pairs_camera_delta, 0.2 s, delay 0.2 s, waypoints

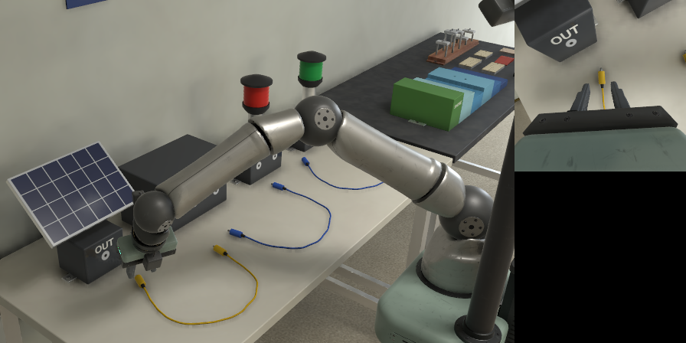R -244 205 1364, -24 59 77, 88 -21 43, 39. Camera 900, 3 -88 -48

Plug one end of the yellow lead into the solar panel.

position x=-5 y=+13 z=+20 rotation rx=-0.1 ry=+0.0 rz=+0.0 grip=-6
